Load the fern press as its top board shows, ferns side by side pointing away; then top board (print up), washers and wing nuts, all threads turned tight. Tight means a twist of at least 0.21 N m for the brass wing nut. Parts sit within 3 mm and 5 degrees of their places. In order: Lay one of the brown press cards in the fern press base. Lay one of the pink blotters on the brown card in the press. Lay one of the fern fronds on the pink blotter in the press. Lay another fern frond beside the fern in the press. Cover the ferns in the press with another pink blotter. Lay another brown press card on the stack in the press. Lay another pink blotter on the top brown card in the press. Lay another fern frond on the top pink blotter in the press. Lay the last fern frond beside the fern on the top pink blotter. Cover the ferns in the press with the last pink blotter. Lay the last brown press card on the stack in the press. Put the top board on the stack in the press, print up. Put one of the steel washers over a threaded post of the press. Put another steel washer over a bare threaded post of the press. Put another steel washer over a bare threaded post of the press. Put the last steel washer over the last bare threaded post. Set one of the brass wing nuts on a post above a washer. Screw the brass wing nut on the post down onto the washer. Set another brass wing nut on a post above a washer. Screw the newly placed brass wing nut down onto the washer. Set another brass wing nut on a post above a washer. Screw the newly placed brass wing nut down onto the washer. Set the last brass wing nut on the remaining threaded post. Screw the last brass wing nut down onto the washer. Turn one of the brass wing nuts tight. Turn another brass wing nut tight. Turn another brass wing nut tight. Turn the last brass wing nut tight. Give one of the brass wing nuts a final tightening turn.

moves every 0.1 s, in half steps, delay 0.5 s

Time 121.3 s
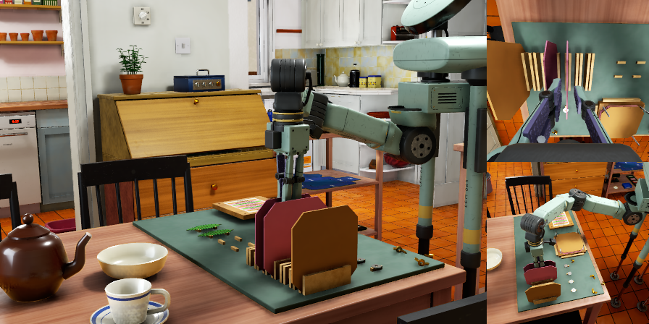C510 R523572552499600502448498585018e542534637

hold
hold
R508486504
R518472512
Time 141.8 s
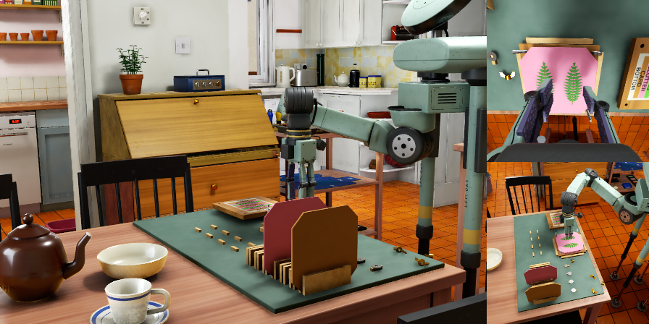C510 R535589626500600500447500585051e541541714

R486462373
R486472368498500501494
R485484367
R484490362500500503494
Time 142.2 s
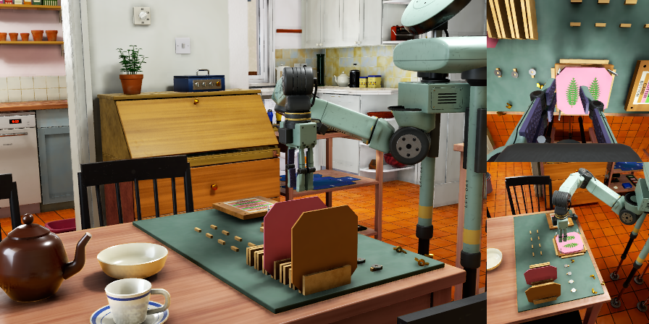C510 R533575603501600501447500584037e536532691

R485494367
R486494375
R490498419497500502500
R494502467
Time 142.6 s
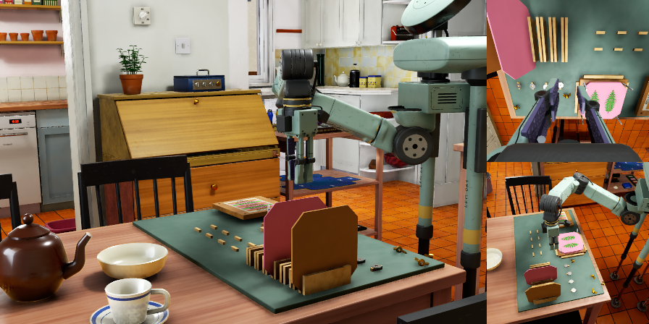C510 R531566577501600501447500585028e537528664

R493502497
hold
hold
hold
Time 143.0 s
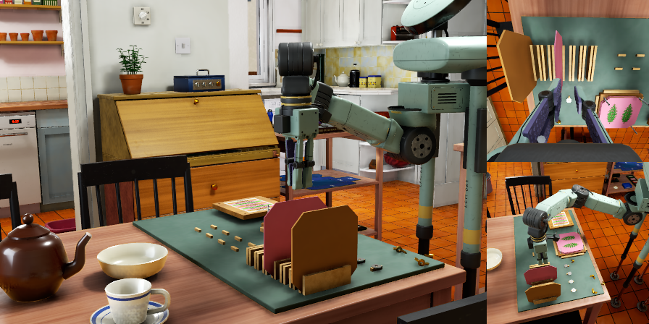C510 R528564549501600501447500585022e546529633

R498516501501502502500
R500532500
R500540500504500502500
R500536500
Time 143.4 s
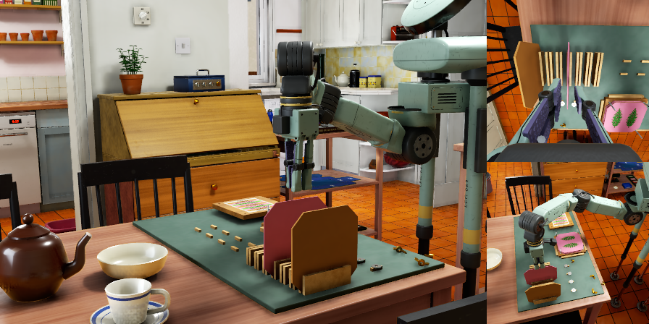C510 R527564545500600500447500585022e548529629

R500522500
hold
R501502502
R501500502500500500478
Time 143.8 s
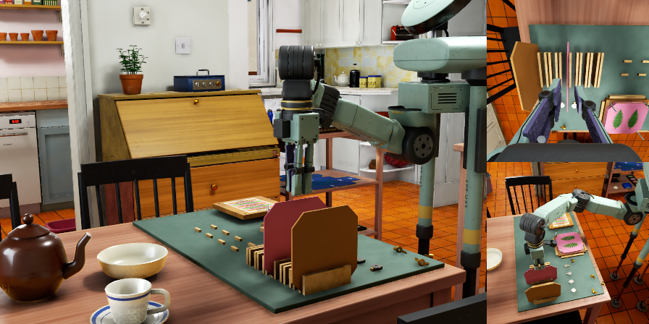C510 R528567545500600501448499585022e547530630

R500500500
hold
hold
hold
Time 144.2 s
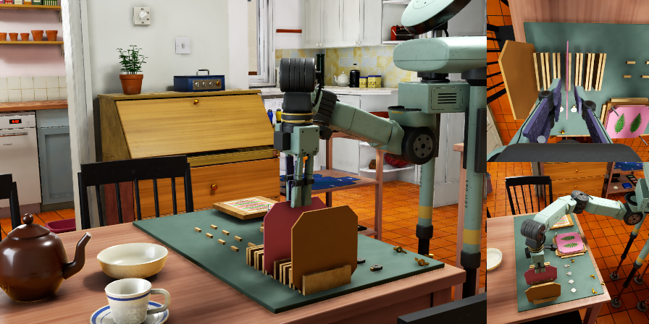C510 R527572546499600502447498585022e546532630

hold
hold
hold
hold
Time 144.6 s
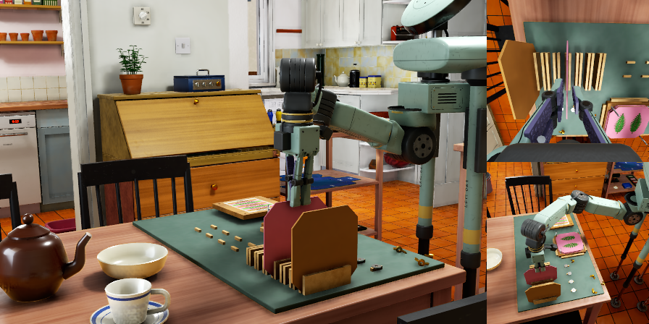C510 R527572546499600502447498585011e546532630

hold
R507488503
R516474508
R536466524
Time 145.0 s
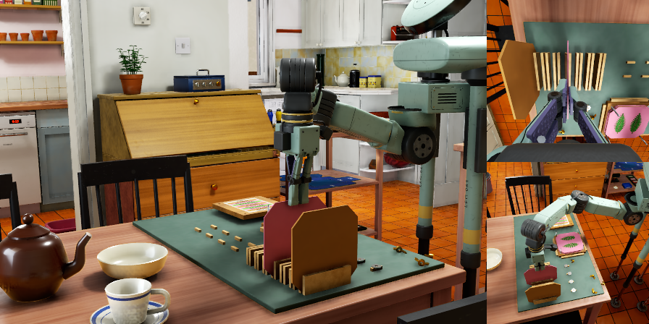C510 R527572546499600502447498585001e546532630

R558468537
R583470552e485466559
R600472559e489464564
R609474565
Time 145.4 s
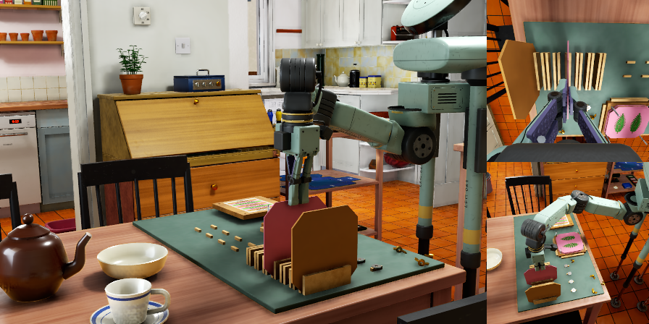C510 R528571546499600502447498585001e546532631

R609476568
R591482573497500495500
R566488581490500490500
R519506594477500482500
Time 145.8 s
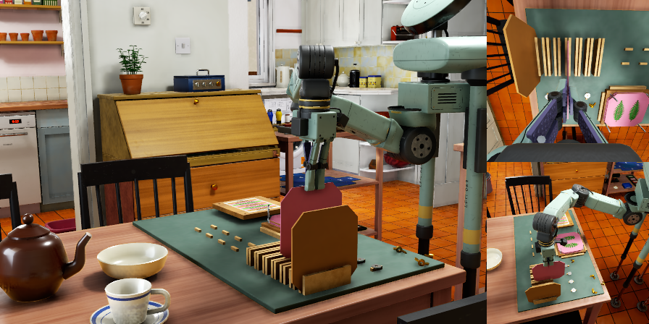C510 R539565553498600501447498585001e544527639

R476520602466500475500
R449528609458500471500
R443528611455500471500
R443528611455500471500
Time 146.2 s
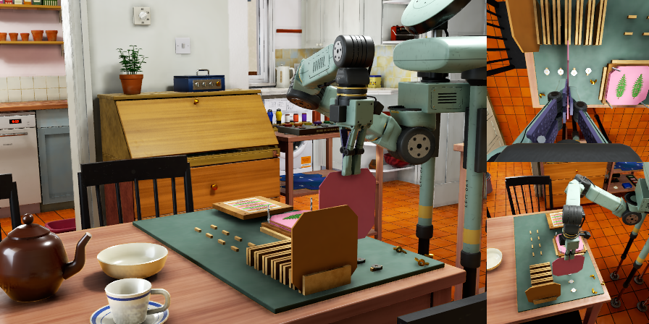C510 R559560566498600500447499585001e542521652

R443528611456500472500
R443530611456500472500
R442530612456500472500
R443528611456498472500e578648587
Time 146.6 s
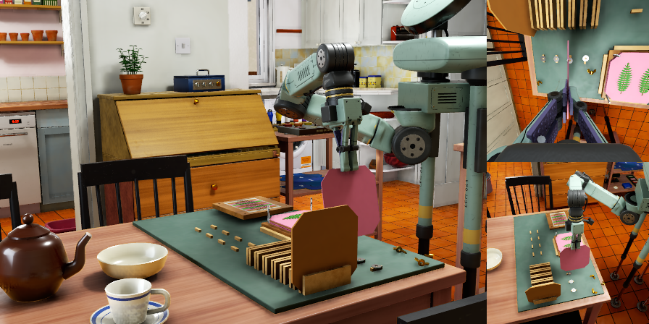C510 R558563586512597479449524582001e534533682

R442528609457498474500
R441528610457500474500
R444526605460500474500
R465518569473498482500
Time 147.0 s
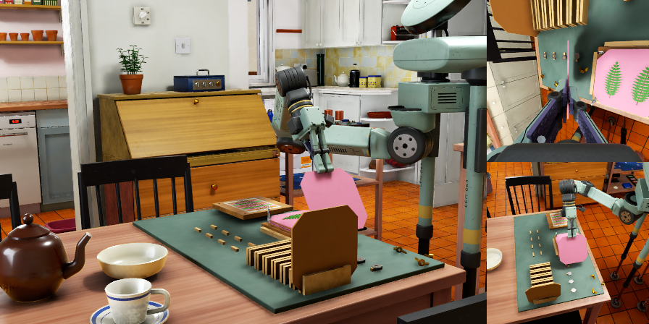C510 R546568608530581450457558569001e539565715

hold
R498502501
hold
R499502498
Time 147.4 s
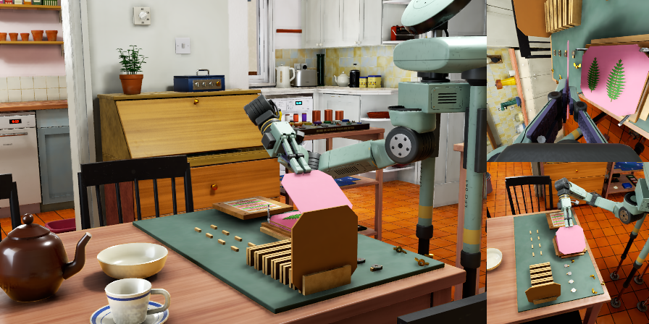C510 R535574630543555428471584546001e555594729

R499512498
R500522500
R500528500
R502528499
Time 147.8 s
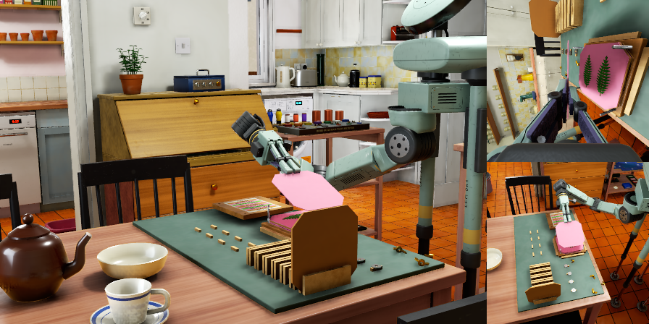C510 R530576639548542423478591536001e560602730

R502526499
R500526500
R499526498
R499524498500500500510e510508503
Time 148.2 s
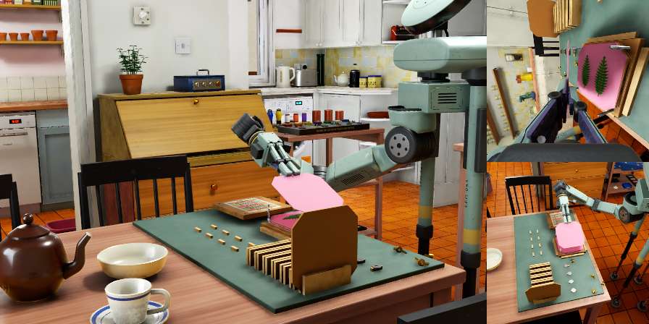C510 R530578639548542423478591536001e561604730

R500516500500500500503e508502504
R500504503500502500510e502498503
hold
R498500504
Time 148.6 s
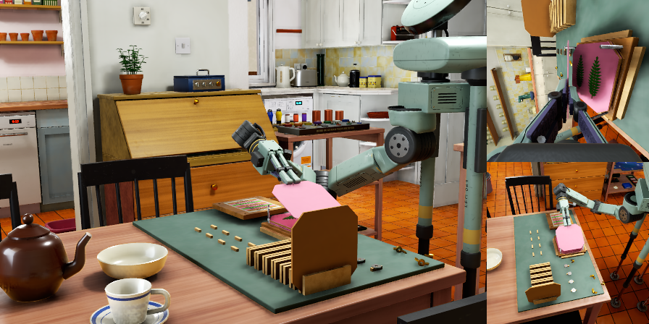C510 R530583639548542423478591536001e563608729

R496512508
R492526510
R491536511
R494534512
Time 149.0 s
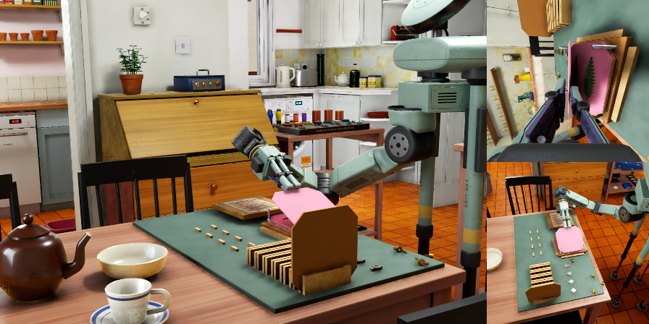C510 R530587639548542423478591536009e565609729

R497530510
R498526504
R498522501
R498520501
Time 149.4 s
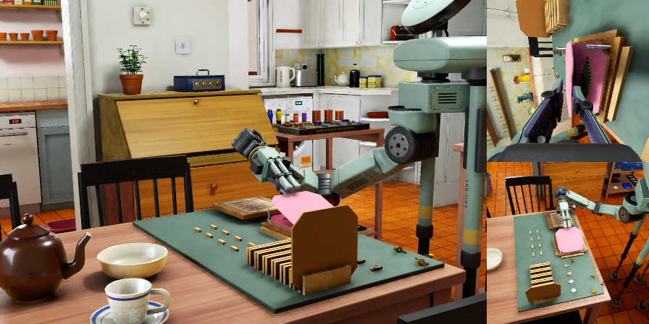C510 R529589640547542422478591536016e566610729

R496514508
R494506512
R490502514
R492502513
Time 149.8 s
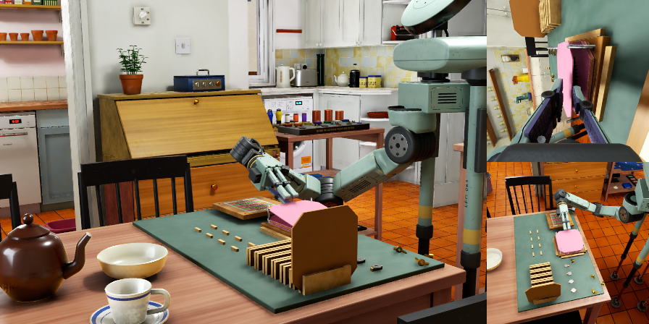C510 R528596642547542422478591536016e568614729

hold
R498500504
hold
hold
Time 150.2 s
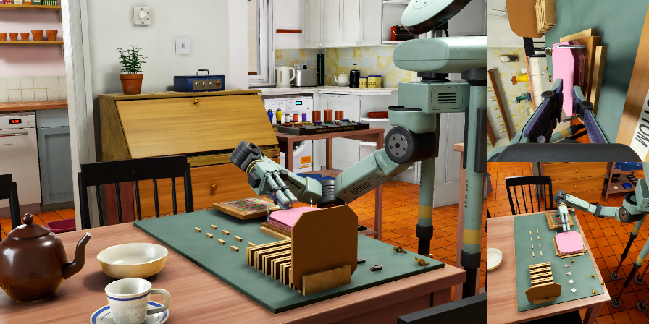C510 R528598643547542422478591536016e569615728

R501470492
R502442479503500500500
R505430458508498504500
R507438437513498508500
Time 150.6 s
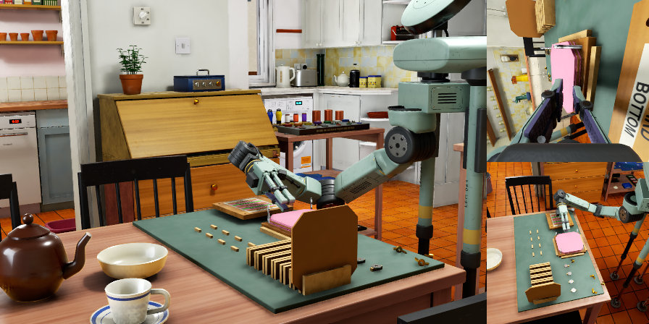C510 R526599645547542422478591536016e569614729

R510446413518500512500e435428484
R513452393523502516500
R514456385527502518500
R512456382527500518503
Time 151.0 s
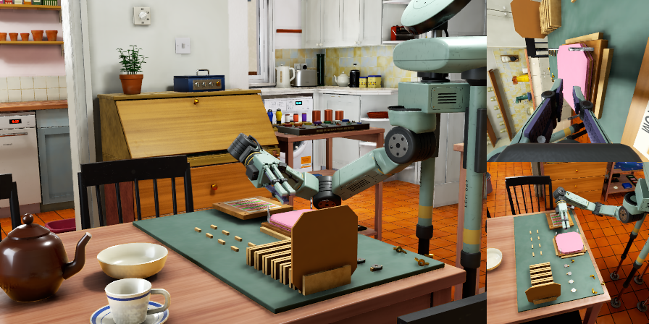C510 R527591642547543423478590537016e567611729

R512456382527500518500
R512458384527502518500
R512460384527502518500
R512462382527502518500
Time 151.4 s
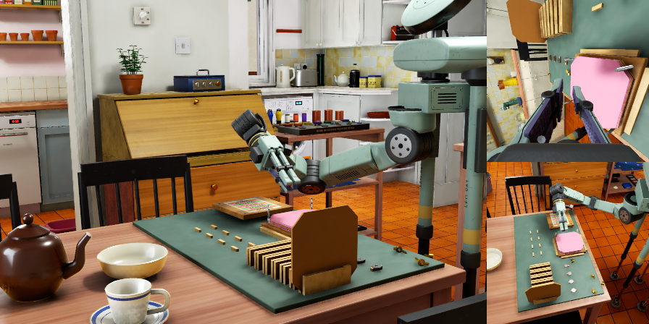C510 R529581624543558431469581549016e553597726

R512472382527500518500
R511478380527502518500
R511486377527502518500
R512490374528502519500
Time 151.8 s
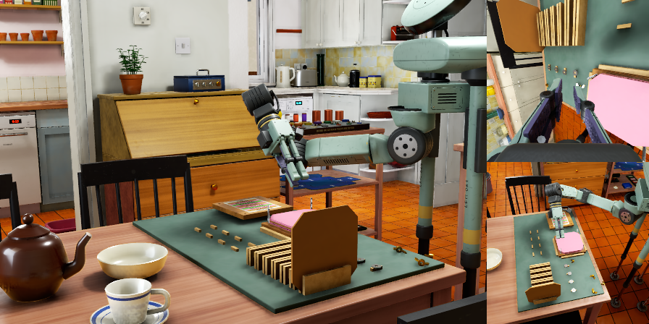C510 R532572600535576444460565564019e537575710

R510494375528500519500
R510496378527500518503
R510498375528502519500
R511498380528502519500
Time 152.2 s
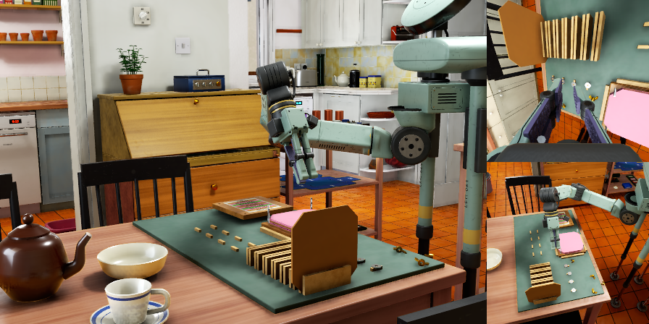C510 R534566576525589461453546575019e530553685

R508498404523500516500
R505498428516500513500
R501500443512502511500
R501500446511502509500
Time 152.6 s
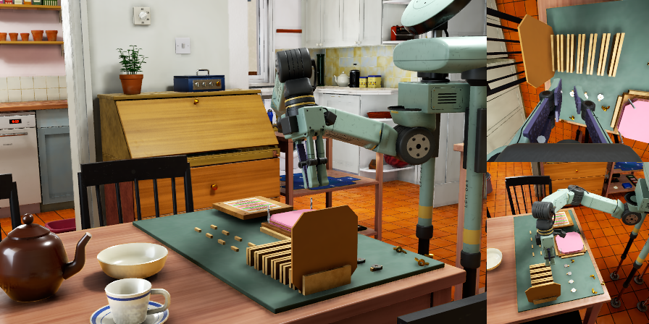C510 R537564551513597480449524582022e535538652

R502502457510500508500
hold
hold
hold
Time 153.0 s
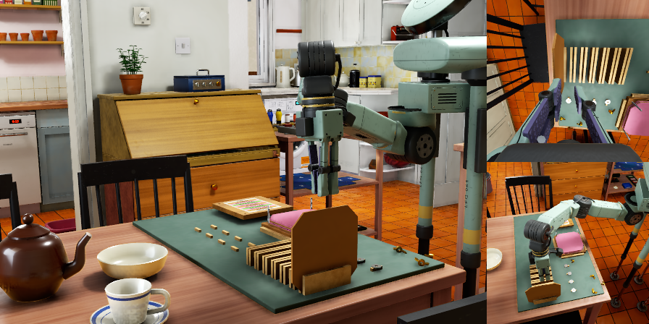C510 R539564532504600495447506585022e552532622

R500502500
hold
R500504500
R500518500
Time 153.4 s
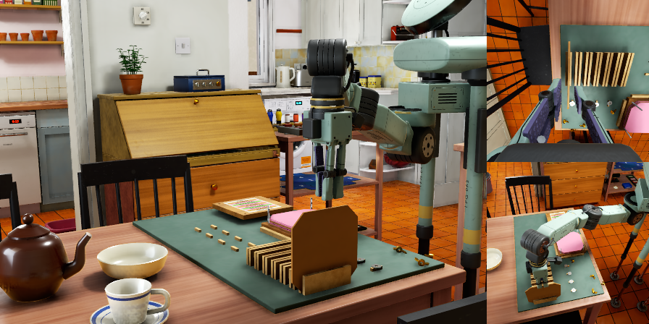C510 R540564525500600500447500585022e568532606

R500532500
R500540500
R500536500
R500522500
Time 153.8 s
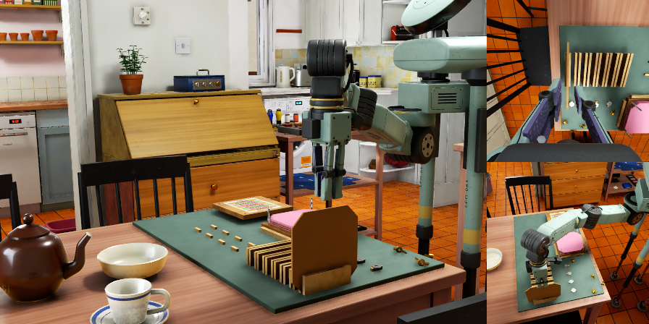C510 R540564526500600500447500585022e567532607

hold
hold
R500498500499500498478
hold
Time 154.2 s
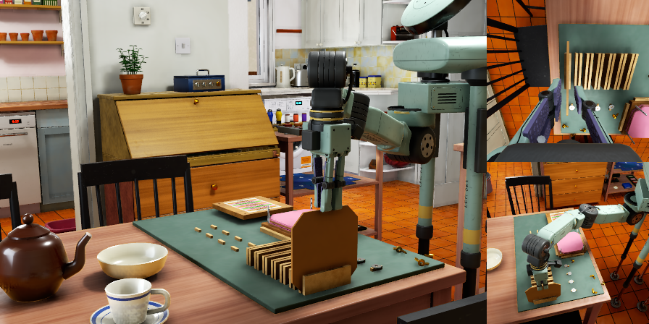C510 R540570525499600500447499585022e564534609

R500500500500500500500
hold
hold
hold
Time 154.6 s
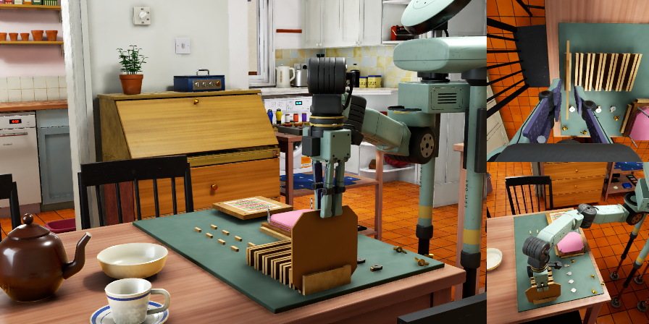C510 R540572526500600500447500585022e562535610

hold
hold
hold
hold
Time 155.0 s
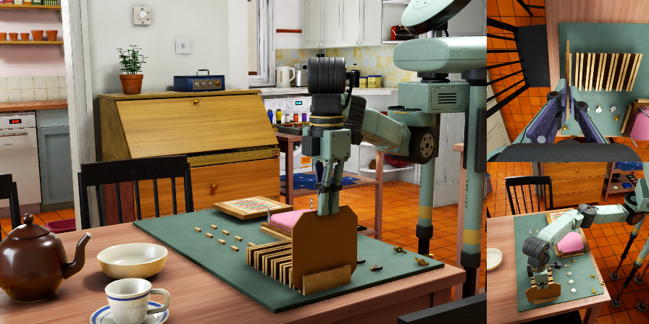C510 R540572526500600500447500585003e562535610

R505486504
R517474510
R542468525
R568472541
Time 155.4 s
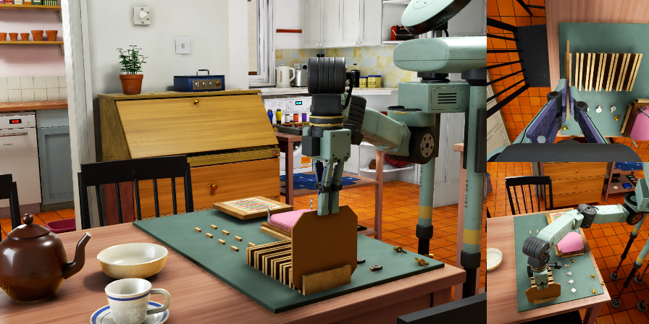C510 R540572526500600500447500585003e562535610

R591478556
R609482568
R618484574
R613484574
R582492582494500492500
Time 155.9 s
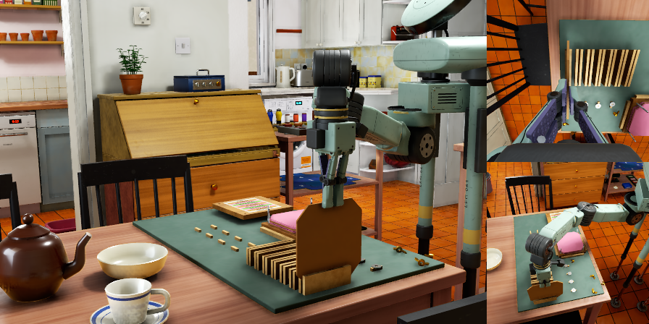C510 R544568528499600500447500585003e560533613

R543500592486500488500
R490510605476500480500
R457516613469500477500
R438518617466500475500
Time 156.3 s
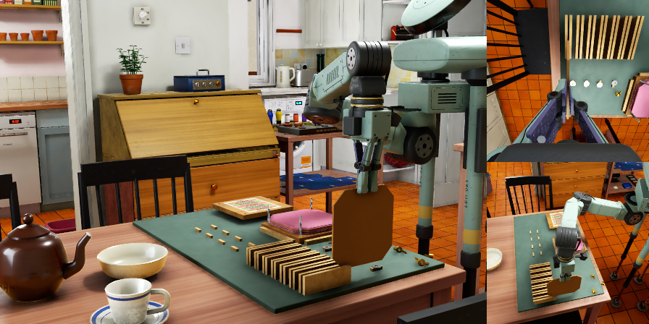C510 R564564540499600499447500585003e550529626

R436518618466500475500
R436520618464500476500
R435520616464500476500
R437518615465500478500
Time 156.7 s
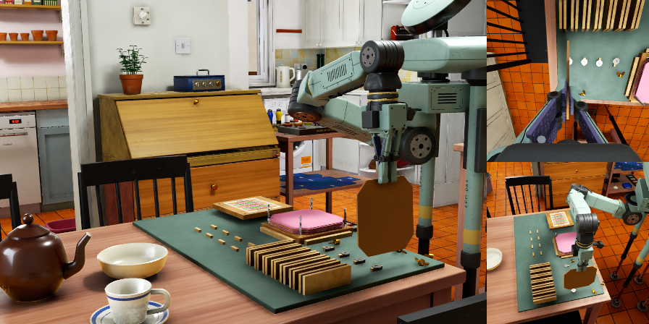C510 R574563558505599490447511584003e540530645

R436518618465500478500
R436518618465500478500
R433518618465498478500
R433518618464498476500
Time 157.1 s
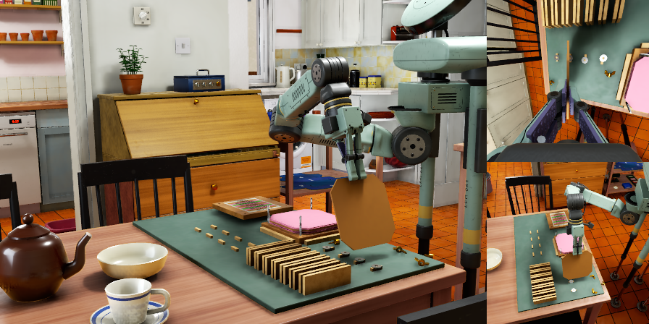C510 R561567582521591465452541578003e530551683

R435518616465500478500e580604554
R436518618465500478500e574586539
R438518614468500479500e563570527
R462514571480498485500
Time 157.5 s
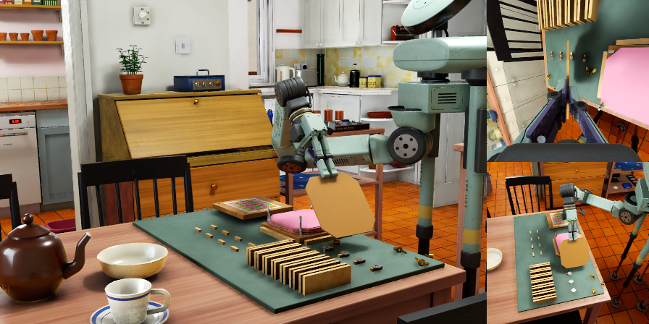C510 R548571606534575444460566564003e539579712

R484506526
hold
hold
R500510500
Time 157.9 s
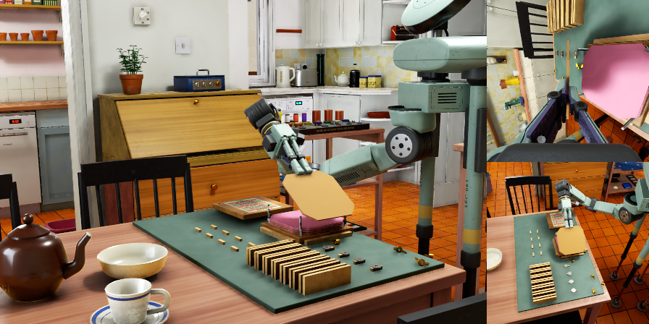C510 R535574630544552427473585544003e555602724

R500518497
R500524497
R500524497
R500524500
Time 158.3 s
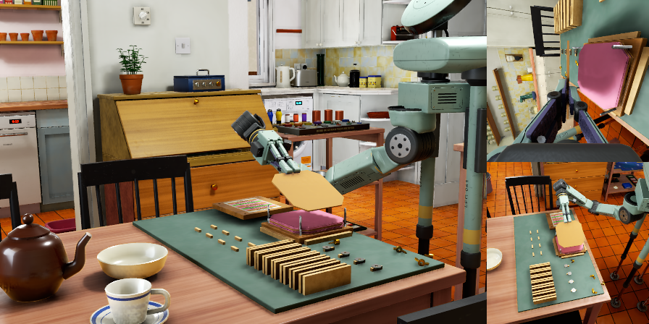C510 R530576639548542423478591536003e559607725

R500526500
R500526500
R502524499500500500510
R500514500500500500503
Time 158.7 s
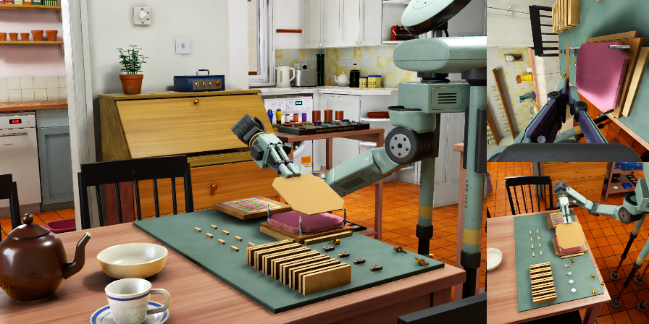C510 R530579639548542423478591536003e560609725

R498504501500500500511
hold
hold
hold
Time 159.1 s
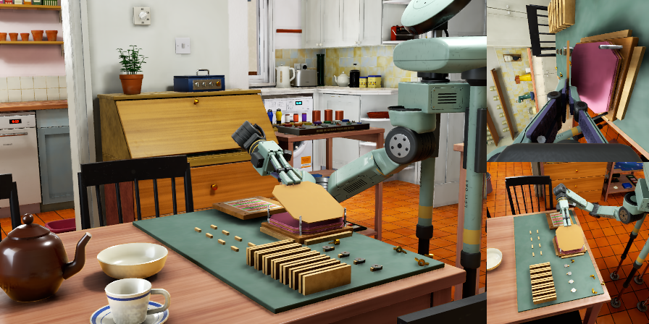C510 R530584638548542423478591536003e562612724

R500502503
R497514507
R494528512
R492536513
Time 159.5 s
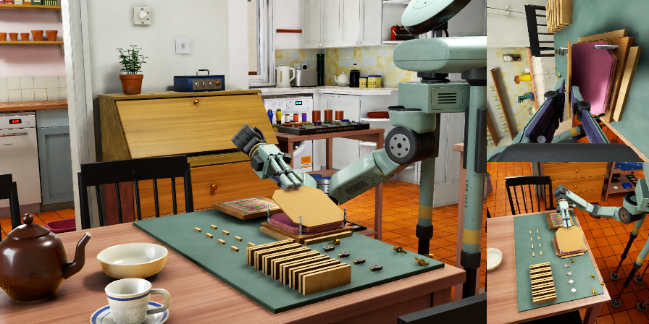C510 R530586639548542423478591536013e563613724

R492536513
R494528509
R496524505
R497522502
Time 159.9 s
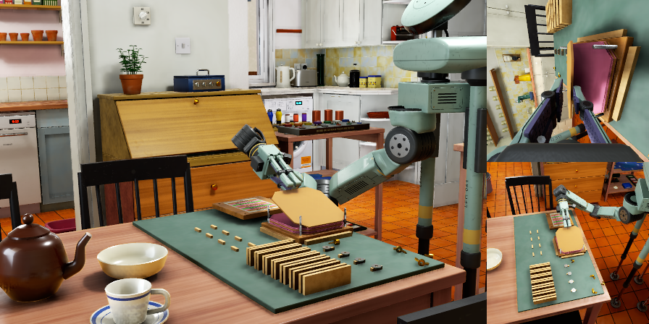C510 R530587639548542423478591536016e564614724

R498522504
R496514508
R494506512
R490502514
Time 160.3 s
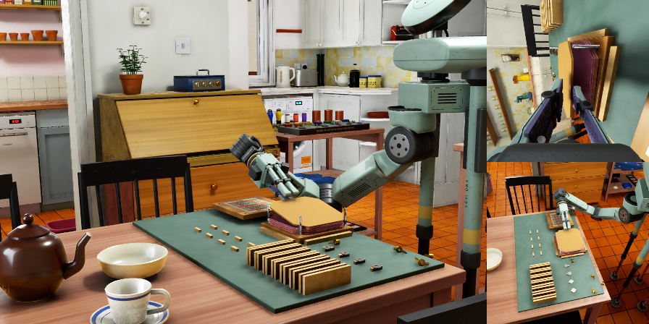C510 R529593641548542423478591536016e567617723

R492502513
R494502509
hold
hold
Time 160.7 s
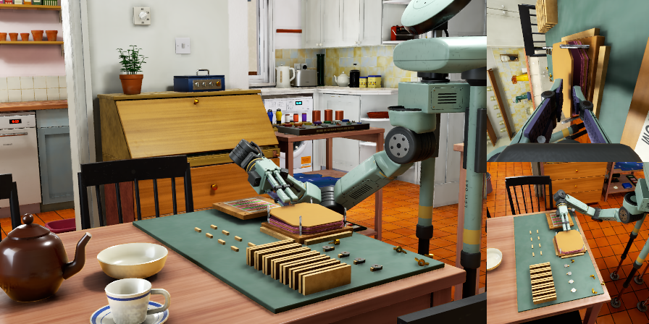C510 R528598642548542423478591536016e568619723

hold
R498480504
R495462513500502500500e490474517
R488460535498506501500
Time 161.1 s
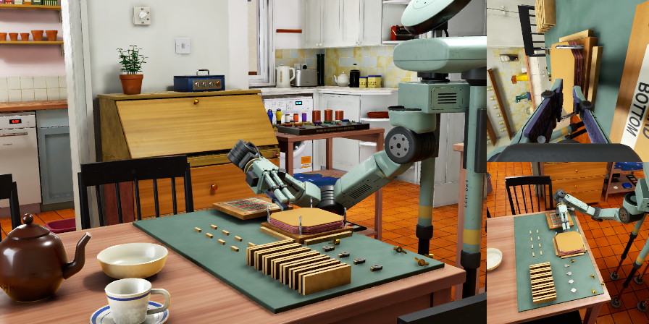C510 R526598645548542423478591536016e568619723

R483474559496512501505
R478492584494516499500e539484548
R474502602494520499508e551484555
R473506612493522497500e550494543
